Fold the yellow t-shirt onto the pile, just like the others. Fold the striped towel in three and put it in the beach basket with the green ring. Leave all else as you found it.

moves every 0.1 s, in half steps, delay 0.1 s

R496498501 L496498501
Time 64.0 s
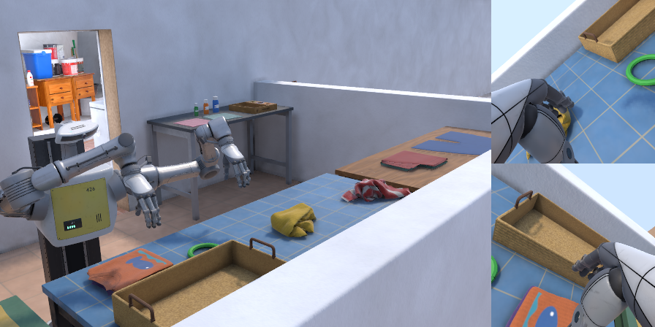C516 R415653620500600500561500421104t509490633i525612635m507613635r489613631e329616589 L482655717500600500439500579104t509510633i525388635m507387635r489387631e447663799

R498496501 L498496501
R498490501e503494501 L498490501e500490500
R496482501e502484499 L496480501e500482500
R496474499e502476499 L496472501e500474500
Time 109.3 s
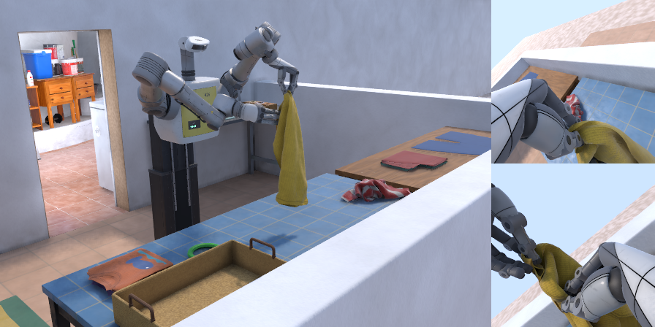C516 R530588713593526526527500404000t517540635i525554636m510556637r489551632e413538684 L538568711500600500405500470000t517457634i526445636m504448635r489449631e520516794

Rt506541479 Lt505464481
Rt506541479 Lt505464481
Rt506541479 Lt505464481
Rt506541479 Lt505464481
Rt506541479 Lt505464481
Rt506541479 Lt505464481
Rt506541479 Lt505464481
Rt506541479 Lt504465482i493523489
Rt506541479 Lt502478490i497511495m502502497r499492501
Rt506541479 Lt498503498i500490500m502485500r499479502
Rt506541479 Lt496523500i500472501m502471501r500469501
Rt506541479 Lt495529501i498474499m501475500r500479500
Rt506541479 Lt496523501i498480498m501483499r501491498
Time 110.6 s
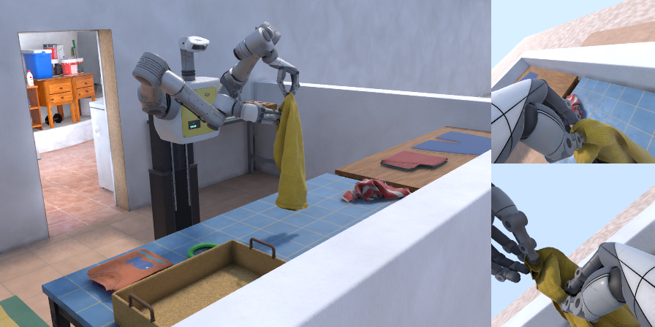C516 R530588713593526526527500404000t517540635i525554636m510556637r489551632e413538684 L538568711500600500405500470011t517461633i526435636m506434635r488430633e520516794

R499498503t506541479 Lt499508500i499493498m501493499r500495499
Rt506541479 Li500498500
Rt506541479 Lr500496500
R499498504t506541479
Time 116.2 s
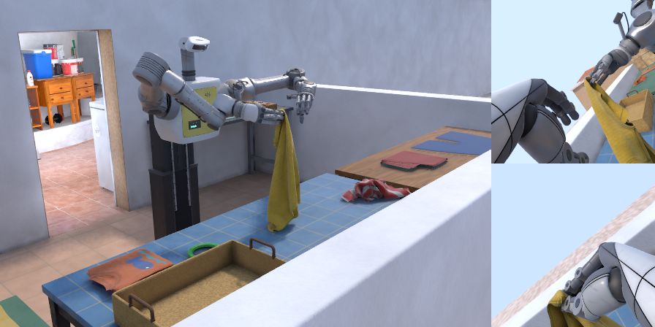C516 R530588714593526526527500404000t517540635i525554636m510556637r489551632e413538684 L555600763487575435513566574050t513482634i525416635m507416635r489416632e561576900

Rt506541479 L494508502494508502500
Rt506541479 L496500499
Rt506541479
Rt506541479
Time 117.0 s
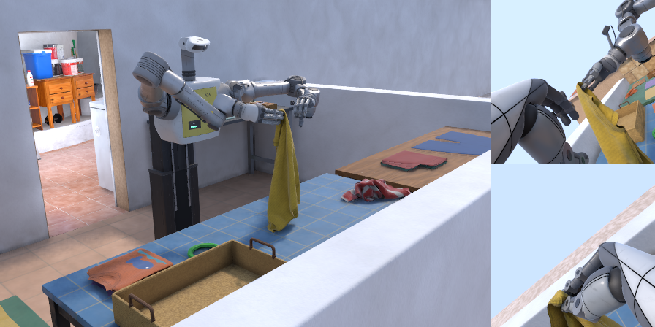C516 R530588714593526526527500404000t517540635i525554636m510556637r489551632e413538684 L554603763480571432519570568050t513482634i525416635m507416635r489416632e561584900

Rt506541479
Rt506541479 L496498499
Rt506541479
Rt506541479
Rt506541479
Rt506541479
Rt506541479
Rt506541479
R497494497499492498500t506541479
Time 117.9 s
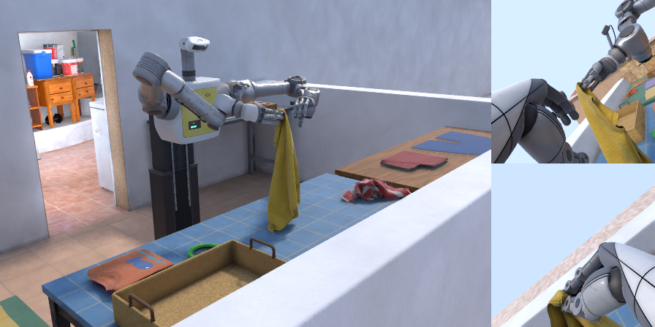C516 R530588714593526526527500404000t517540635i525554636m510556637r489551632e413538684 L553603763480571433519570568050t513482634i525416635m507416635r489416632e562584900

R496490493501478496500t506541479
R492486490500470494500t506541479
R492486488500468494500t506541479
R492484488500468494500t506541479
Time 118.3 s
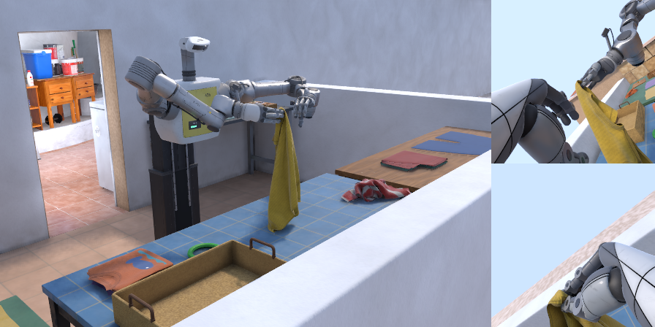C516 R530586713588523541542499409000t517540635i525554636m510556637r489551632e406542682 L553603763480571433519570568050t513482634i525416635m507416635r489416632e562584899

R492486490500468494500t506541479
R495486491497468497500t506541479
R495486491494470500500t506541479
R495484491492472501500t506541479
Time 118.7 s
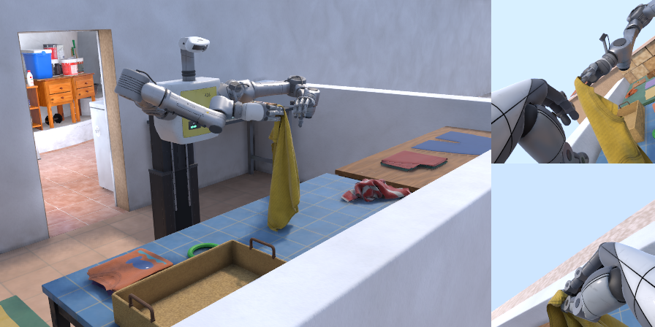C516 R529583712578522559561496421000t517540635i525554636m510556637r489551632e397551678 L553603763480571433519570568050t513482634i525416635m507416635r489416632e562584900

R496484493492472501500t506541479
R497486490490472501500t506541479
R496486487490474501500t506541479
R494484487490476503500t506541479
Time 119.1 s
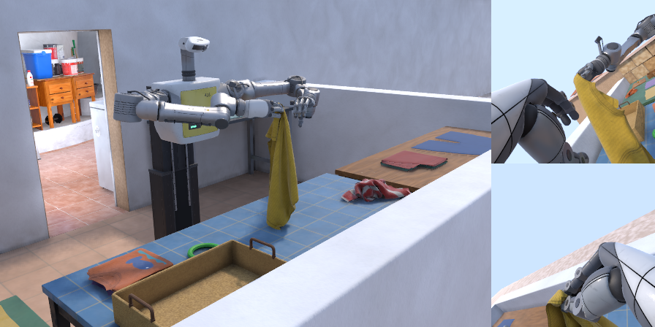C516 R529581711564528572576492436000t517540635i525554636m510556637r489551632e393570673 L553603763480571433519570568050t513482634i525416635m507416635r489416632e562584900

R494482494489478504500t506541479
R495480497487480504500t506541479
R496480499487480504500t506541479
R497480497485478505500t506541479
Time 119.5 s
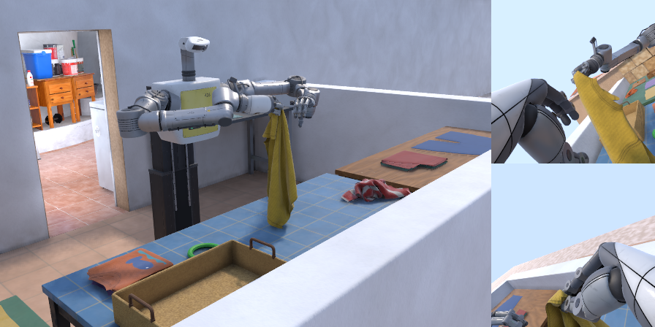C516 R527578709551537578586490449000t517540635i525554636m510556637r489551632e395583673 L553603763480571433519570568050t513482634i525416635m507416635r489416632e562584900

R496482495485480505500t506541479
R496478495481482506500t506541479
R497476497474484511500t506541479
R495474497470484512500t506541479
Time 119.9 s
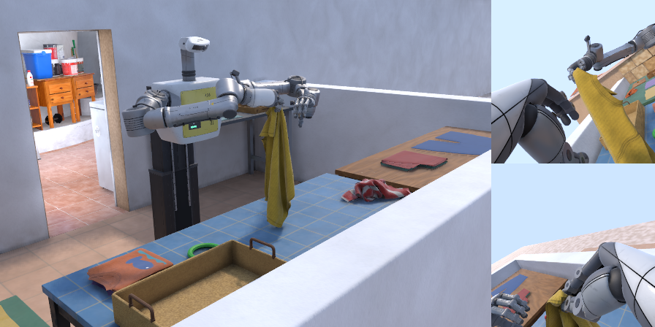C516 R527575708539547580592489462000t517540635i525554636m510556637r489551632e401582673 L553603763480571433519570568050t513482634i525416635m507416635r489416632e562584900

R495474497468486512500t506541479
R492472496468490512500t506541479
R492474496466496513500t506541479
R492474496464500512500t506541479
